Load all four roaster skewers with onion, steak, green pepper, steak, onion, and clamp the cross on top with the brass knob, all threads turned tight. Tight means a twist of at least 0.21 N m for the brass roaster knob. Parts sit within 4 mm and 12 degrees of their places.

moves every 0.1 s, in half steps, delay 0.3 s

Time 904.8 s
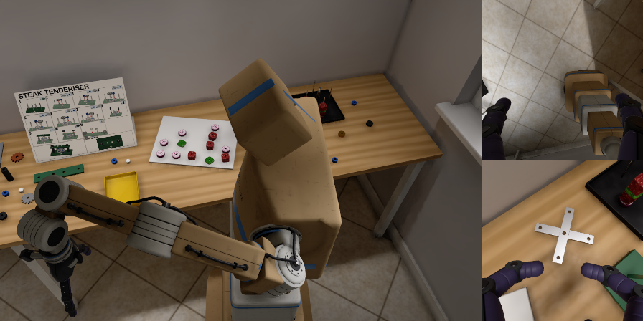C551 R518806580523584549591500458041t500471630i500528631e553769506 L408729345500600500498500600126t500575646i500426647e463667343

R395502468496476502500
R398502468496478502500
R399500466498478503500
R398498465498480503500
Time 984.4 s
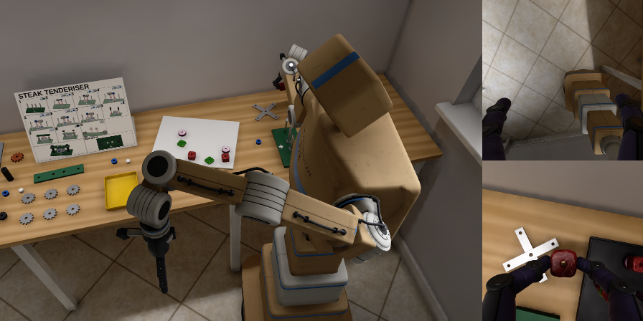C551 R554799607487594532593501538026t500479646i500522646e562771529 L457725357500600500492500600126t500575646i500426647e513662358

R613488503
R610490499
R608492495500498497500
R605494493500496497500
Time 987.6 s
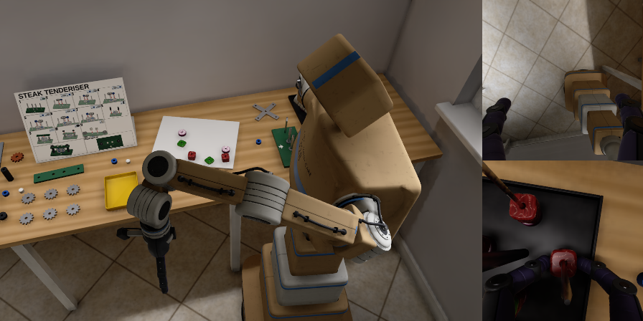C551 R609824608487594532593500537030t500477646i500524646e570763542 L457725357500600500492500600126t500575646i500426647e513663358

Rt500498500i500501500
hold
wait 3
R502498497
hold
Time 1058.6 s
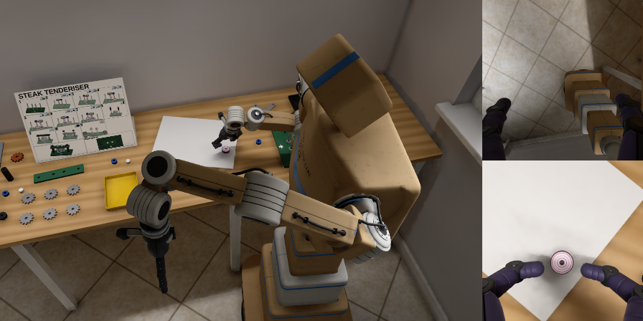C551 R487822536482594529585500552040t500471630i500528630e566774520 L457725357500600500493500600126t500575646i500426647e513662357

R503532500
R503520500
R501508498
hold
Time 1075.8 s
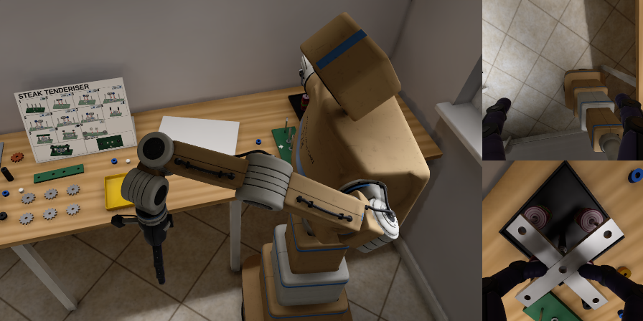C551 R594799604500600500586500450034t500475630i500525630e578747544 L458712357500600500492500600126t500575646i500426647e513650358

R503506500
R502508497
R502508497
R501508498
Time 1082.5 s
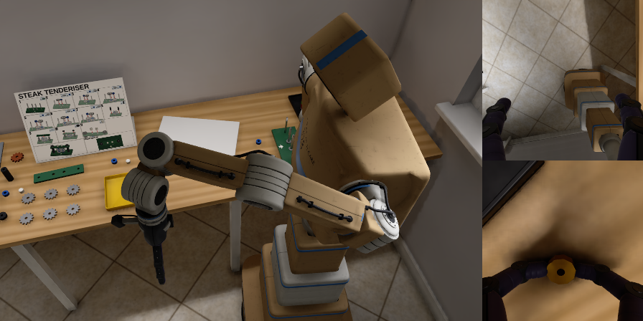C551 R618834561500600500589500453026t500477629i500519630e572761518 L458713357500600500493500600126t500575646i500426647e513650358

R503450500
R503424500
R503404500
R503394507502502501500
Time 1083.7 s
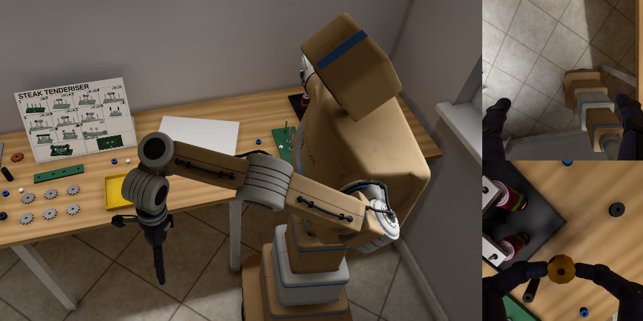C551 R616799584505600508585500448025t500477630i500519630e586756523 L458713357500600500492500600126t500575646i500426647e513650358

R415484541491502506500
R429486528493504507500
R450488516493504507500
R473492508
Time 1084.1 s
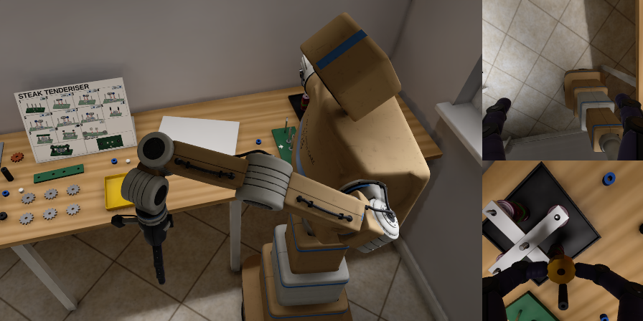C551 R599797598503600503587499451025t500477630i500519630e582752535 L458713357500600500493500600126t500575646i500426647e513650358

R492494501
hold
hold
hold
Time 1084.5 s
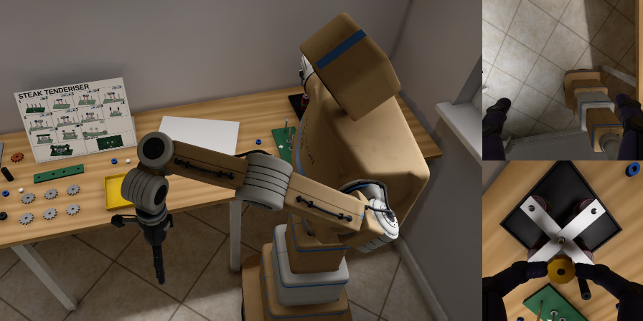C551 R592796600500600500587500450025t500477630i500519630e580750538 L458712357500600500493500600126t500575646i500426647e513650358

R504500501
R507502505
R507502507
R507502507
R505502506
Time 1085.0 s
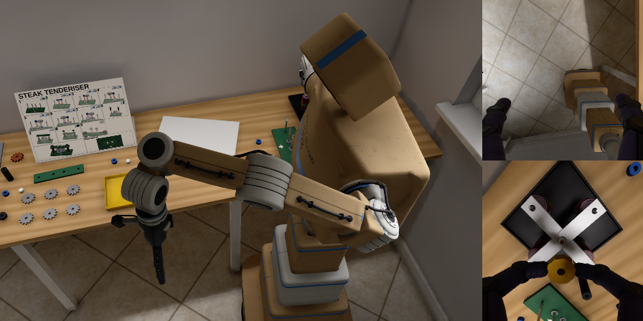C551 R592797600500600500587500450025t500477630i500519630e580750539 L458712357500600500492500600126t500575646i500426647e513650358

R505502506
R507502507
R507502507
R507502505
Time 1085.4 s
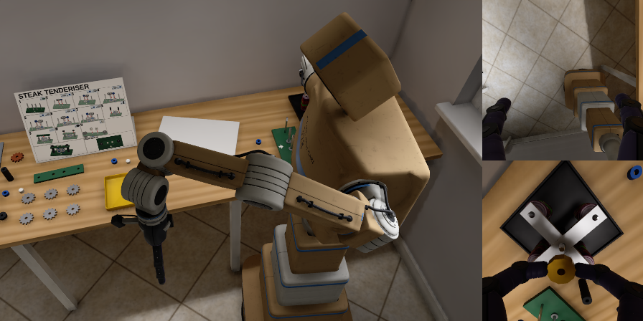C551 R593798602500600500587500450025t500477630i500519630e579749541 L458712357500600500492500600126t500575646i500426647e513650358

R507502505
R507504505
R503506502
R503506500
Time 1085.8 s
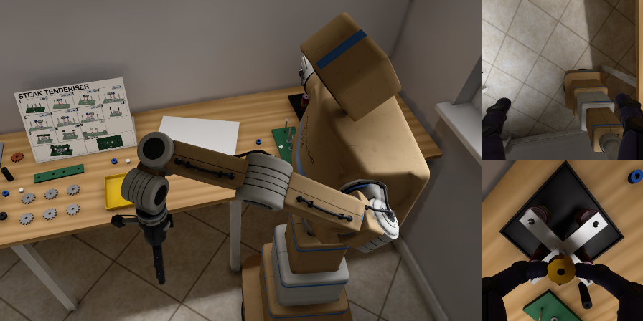C551 R594799604500600500587500450025t500477630i500519630e578748542 L458712357500600500492500600126t500575646i500426647e513650358

R503506500
R502508497
R502508497
R501508498
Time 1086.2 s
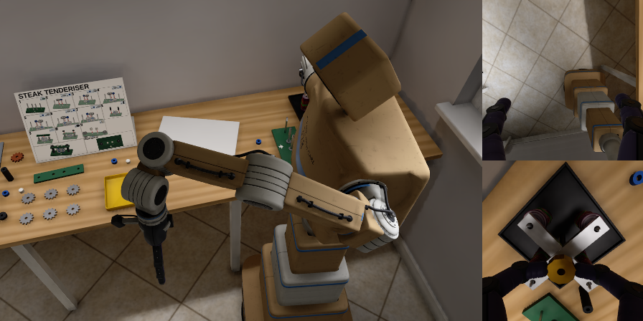C551 R594801605500600500587500450025t500477630i500519630e576748543 L458712357500600500492500600126t500575646i500426647e513650358

R503508500
R504508498
R501506498
hold
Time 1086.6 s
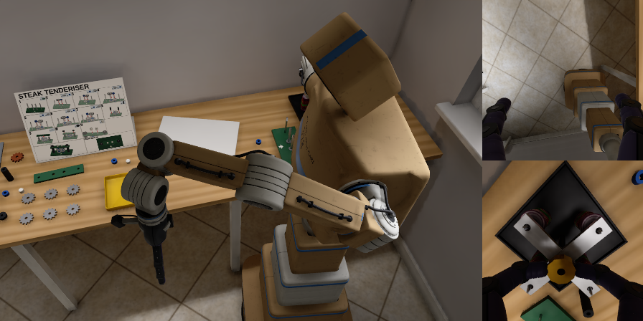C551 R594804605500600500587500450025t500477630i500519630e575748543 L458712357500600500492500600126t500575646i500426647e513650358

R503498500
hold
hold
hold
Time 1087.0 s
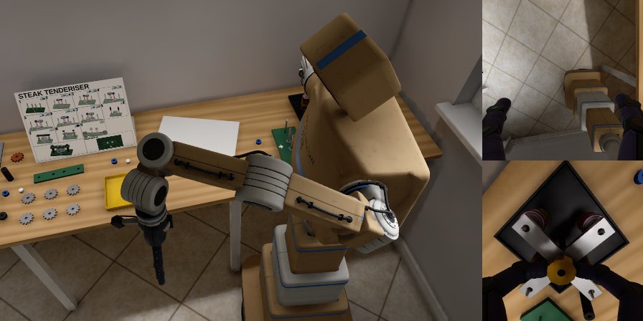C551 R594804605500600500587500450025t500477629i500519630e575748543 L458713357500600500492500600126t500575646i500426647e513650358

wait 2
R504498498500546500500
R504498498500590500500
R503500500500604500500
R503498500500608500500
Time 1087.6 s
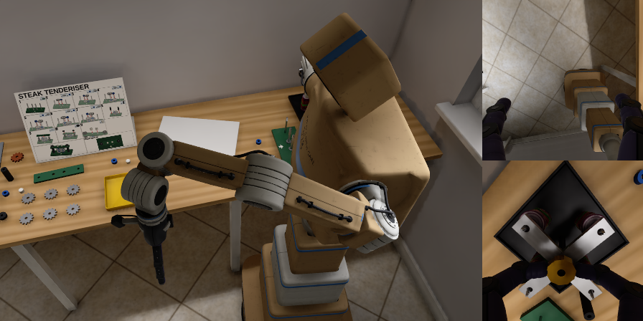C551 R594804605500600500587500450025t500477629i500519630e575748543 L458712357500600500492500600126t500575646i500426647e513650358

R503498500498610499500
R503498500497610500500
R501498498499610502500e491482520
R503498500500600500500e494492508
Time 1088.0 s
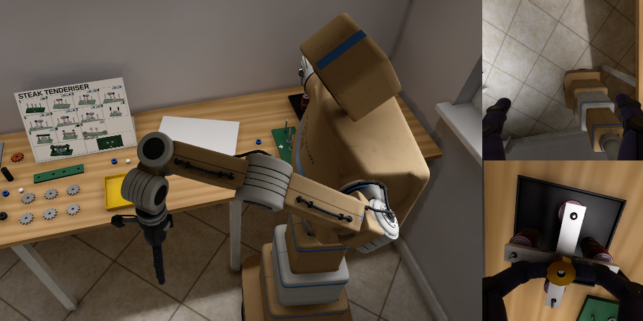C551 R595804605500600501522501402025t500478629i500519630e574744549 L458712357500600500492500600126t500575646i500426647e513650358

R503498500498562499500
R503498500498522499500
hold
hold
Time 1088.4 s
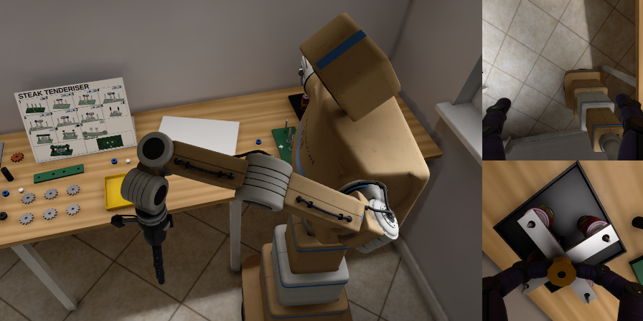C551 R594804605499600501454500411025t500478629i500520630e572742551 L457712357500600500493500600126t500575646i500426647e513650358

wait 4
Rt500503499i500494498
Rt500501500i500499500
Rt500498500i500501500
Rt500496500i500503500
Rt500495501i500503500
Rt500498500
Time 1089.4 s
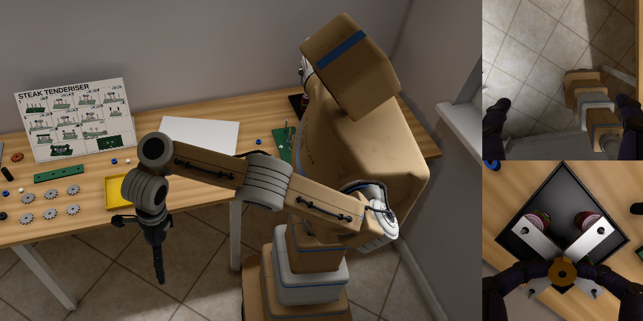C551 R594804605500600500446500416027t500478629i500521630e572741552 L458712357500600500493500600126t500575646i500426647e513649358

hold
Ri500502500
hold
Rt500499500
Re502504497
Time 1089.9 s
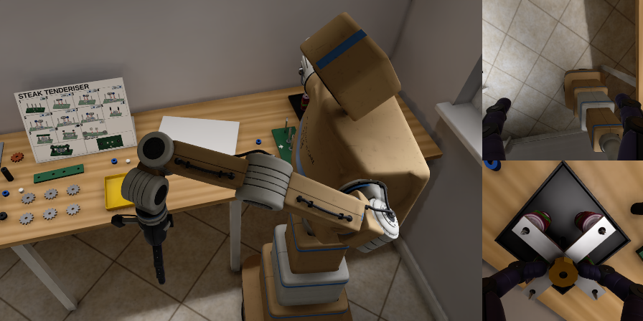C551 R595805605500600500446500416034t500474629i500525631e572741552 L458712357500600500493500600126t500575646i500426647e513650358

R501494498t500499501
R501494498502482501500
R501494498502438501500
R501496498500400500500
R502498497500386500500
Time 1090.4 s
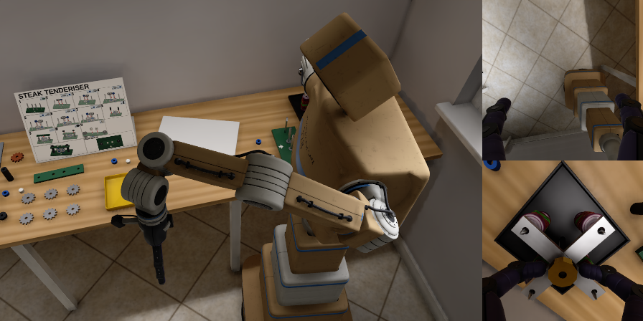C551 R594804605500600500448500415036t500473630i500526631e573742551 L458712357500600500492500600126t500575646i500426647e513650358

R502498497502386501500
R501496498502384501500
R501496498502386501500
R502498497502384501500
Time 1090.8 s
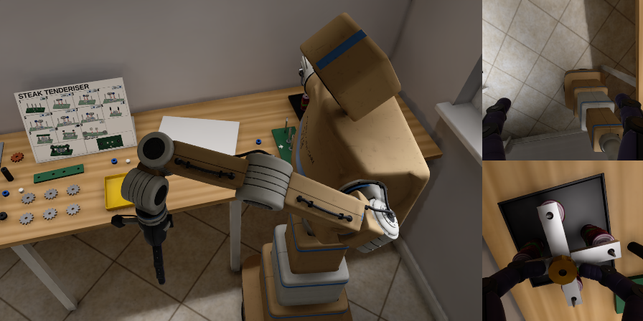C551 R594804605500600500519500402036t500473630i500526631e575746546 L458712357500600500492500600126t500575646i500426647e513650358

R504498498502386501500
R503498500502384501500
R503496500502384501500
R502498497500384500500
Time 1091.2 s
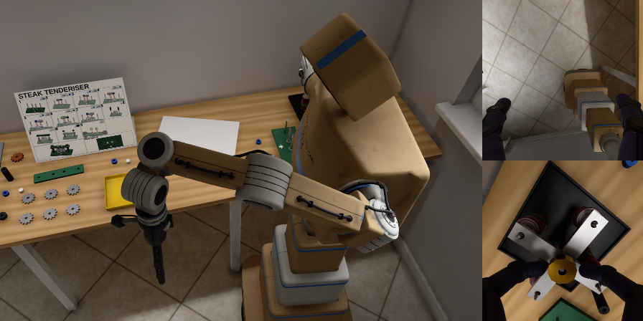C551 R594804605500600500587500451036t500473630i500526631e575749542 L458712357500600500492500600126t500575646i500426647e513650358

R502498497500386500500
R501498498500382503500
R503496500500382503500
R503496500502386501500
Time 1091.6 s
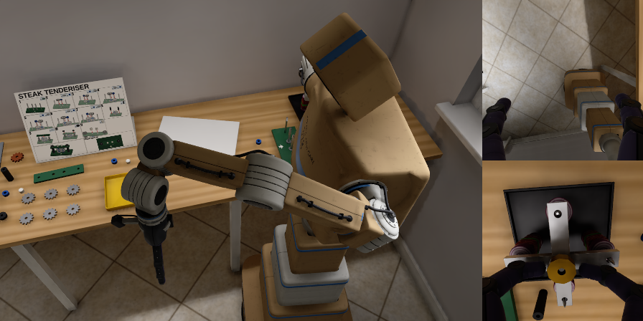C551 R594804605501600500593499536036t500473630i500526631e575751540 L458712357500600500492500600126t500575646i500426647e513650358

R501496498502384501500
R501498498500386500500
R501498498500384500500
R504498498500382500500e508488513
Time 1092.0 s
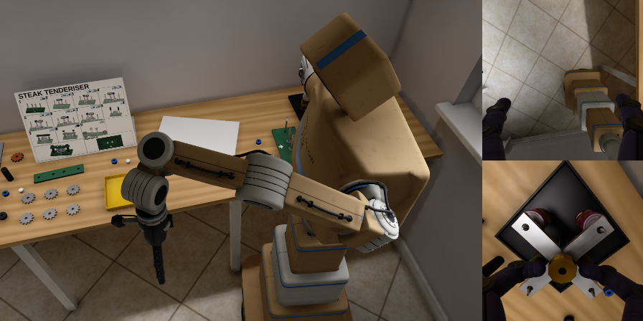C551 R594804605500600500541500591036t500473630i500526631e575751540 L458712357500600500492500600126t500575646i500426647e513650358

R502498497499384502500
R501496498499384502500
R503496500500384500500
R503496500500384500500
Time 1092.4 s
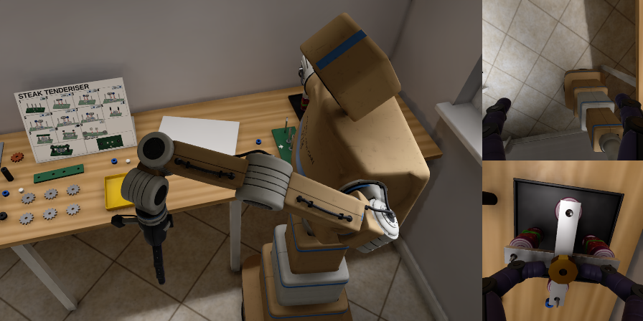C551 R594804605501600500447500585036t500473630i500526631e576749542 L458712357500600500493500600126t500575646i500426647e513650358

R502496497499384502500
R502496497499386502500
R501496498500386500500
R501498498499382502500e521480512
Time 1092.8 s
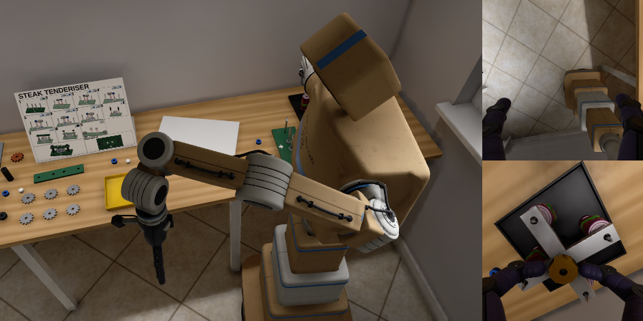C551 R594804605501600500401501512036t500473630i500526631e579745545 L458713357500600500492500600126t500575646i500426647e513650358

R502496497499382502500e511488508
R502496497502384501500e505496503
R502496497502402501500t500506500i500495500e502498501
R503496500500446500500
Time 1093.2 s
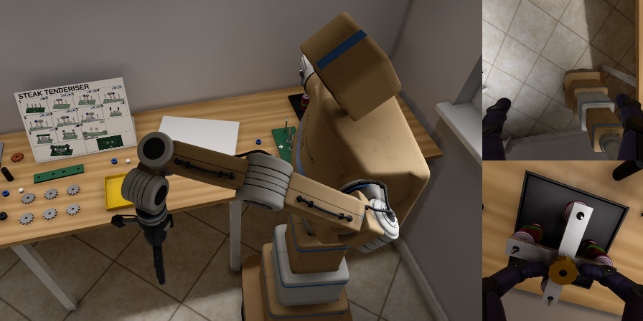C551 R594804605500600500427500432036t500473630i500526631e583742548 L458712357500600500492500600126t500575646i500426647e513650358

Ri500495500
Rt500498499i500499499
Rt500500499i500495498
Rt500503498i500492497
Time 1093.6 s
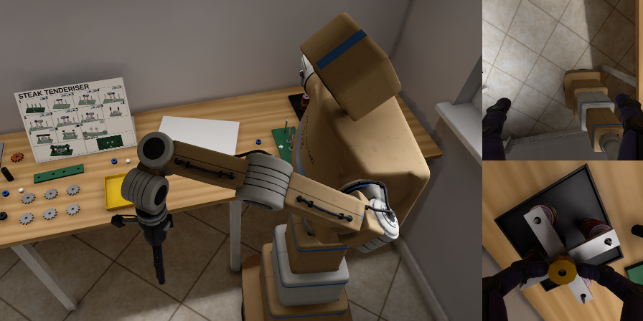C551 R594804605500600500475500403029t500477631i500523631e584741548 L458712357500600500493500600126t500575646i500426647e513650358

Rt500505498i500491496
hold
Rt500505498i500490496
hold
R501496498500518500500
R501496498500562500500
R501496498500600500500
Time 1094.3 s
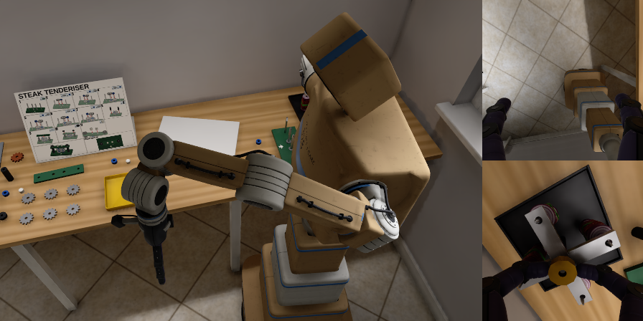C551 R594804605500600500475500403027t500478629i500521630e584741548 L458713357500600500492500600126t500575646i500426647e513650358

R501496498500614500500
R501496498500616500500
R503498500500616500500
R503498500500614500500
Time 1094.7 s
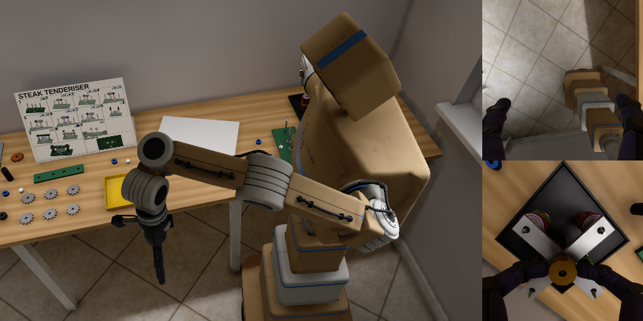C551 R594804605500600500438500421027t500478629i500521630e581744547 L458713357500600500492500600126t500575646i500426647e513650358

R503496500500614500500
R503496500500612500500
R504498498500614500500
R504498498500614500500
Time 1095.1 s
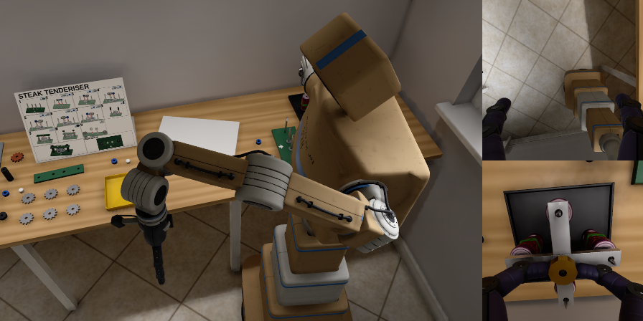C551 R594804605500600500400500508027t500478629i500521630e576748543 L457713357500600500492500600126t500575646i500426647e513650358

R504496498500614500500
R504496498500614500500
R504498498500614500500
R504498498498614499500
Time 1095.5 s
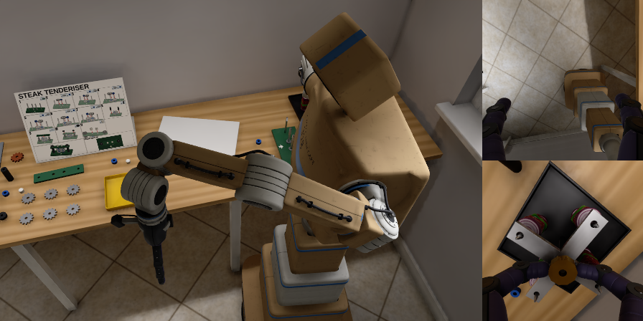C551 R594804605500600500432500574027t500478629i500521630e575750541 L457712357500600500492500600126t500575646i500426647e513649358

R504496498498616499500
R502496497500616500500
R502498497500612500500t500506498i500491496
R502498497500616500500
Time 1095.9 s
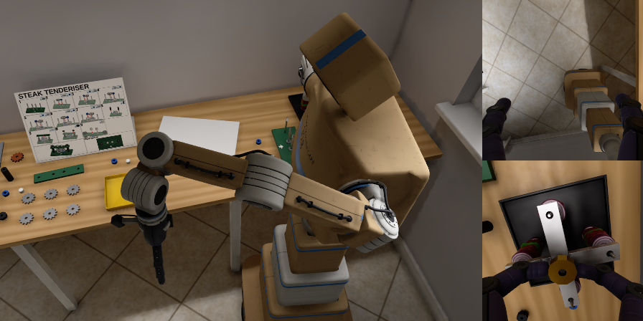C551 R594804605500600500523500597026t500478629i500520630e575750540 L458712357500600500493500600126t500575646i500426647e513649357

R502496497500614500500
R501496498500616500500
R501498498498614499500
R503498500498614499500
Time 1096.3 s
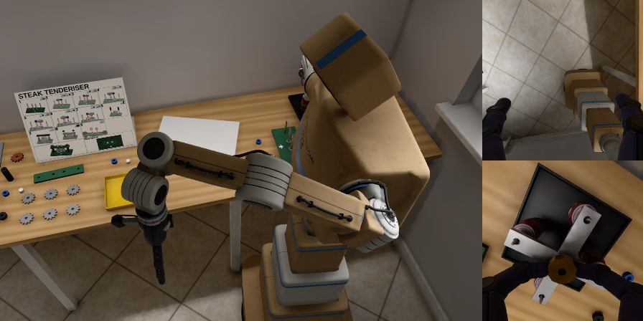C551 R594804605500600500589500546025t500478630i500520630e575749542 L458713357500600500492500600126t500575646i500426647e513650358

R503496500500612500500
R503496500500614500500
R503498500498614499500
R503496500498614499500
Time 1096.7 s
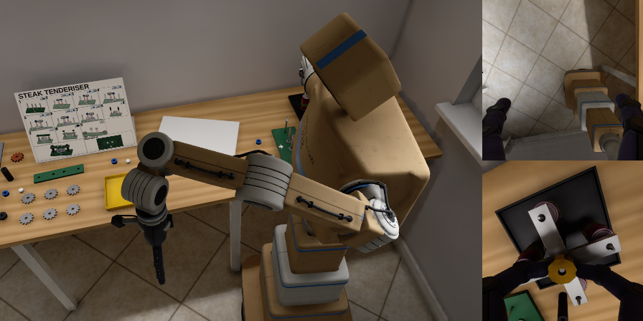C551 R594804605499600500593501463025t500478630i500520630e575747545 L458713357500600500492500600126t500575646i500426647e513650358

R501496498498616499500e488480524
R501496498498614499500e494490513
R502496497499614502500e497496505
R504496498499594502500e498496503
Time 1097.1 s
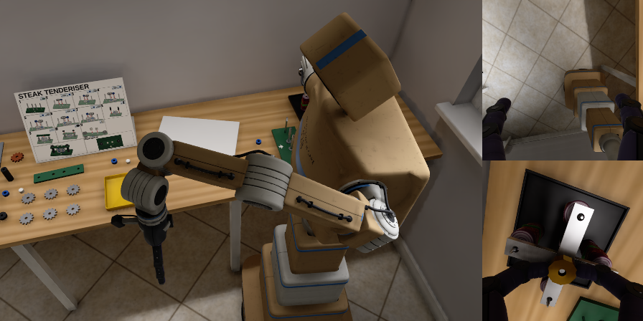C551 R594804605500600500532501405025t500478630i500520630e573742550 L458712357500600500492500600126t500575646i500426647e513650358

R504496498500554500500
hold
hold
Rt500504498i500492497
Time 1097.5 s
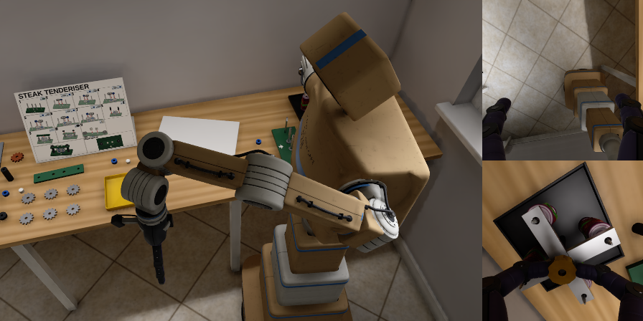C551 R594804605499600500459500409025t500479630i500520630e572742551 L457712357500600500493500600126t500575646i500426647e513649357

Rt500502499i500497499
Rt500499500i500501500
Rt500497500i500503500
Rt500495500i500504499
R501498498i500503500
Rt500498500
hold
